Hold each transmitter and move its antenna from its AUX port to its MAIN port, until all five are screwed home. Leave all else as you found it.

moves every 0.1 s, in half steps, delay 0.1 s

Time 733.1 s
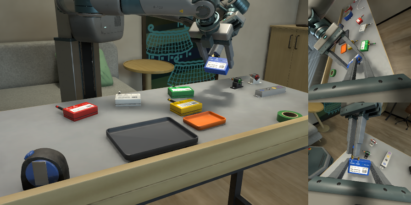C519 R556548489535576555583501445079e449494472 L552542497456564437446537576021e544510615

L499498504565402595500
L497496503565402595500
L497498503562406591500
L497498503551424574500
L499498504536446554478
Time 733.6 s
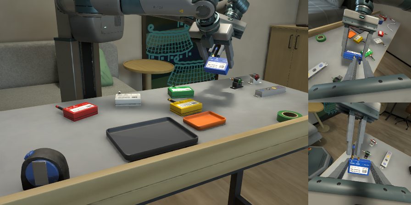C519 R556548489535576555583501445079e449494472 L552541497457564437410463523021e545509616

L499498504520468531500
hold
hold
L499498504499502497500
L499498504481530472500
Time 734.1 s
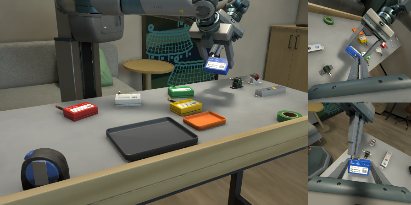C519 R556549489535576555583501445079e449494472 L552541497456564437420440494006e545509616

L499498504459558442500e497496490
L499498504444582420500
L499496504438592409500
L499496504435596405500
L499498504434598403500
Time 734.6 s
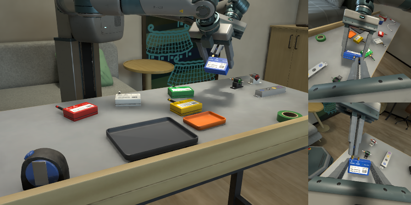C519 R556548489535576555583501445079e449494472 L552541497456564437410476537006e545508616

L497498503434598403500
L496498505434598403500
L496496505433598405500
L496496505435600404500e491498490
L496496505435600404500
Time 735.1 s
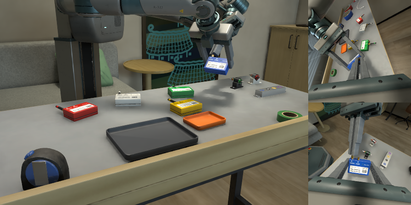C519 R556549489535576555584501445079e449494472 L552542497457564437462551577006e544511616

L496498505435600404500
L496498505435600405500
L498498506433600405500
L498498506434600403500
L498498506434600403500e495496492
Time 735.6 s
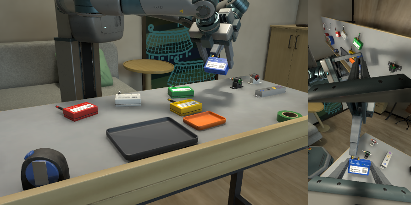C519 R556549489535576555584502445079e449494472 L552541496457564437551575542006e544511615

L498498506435598404500
L498498506435598404500
L498498506435598404500
L498500506435598404500
L500500506435598404500
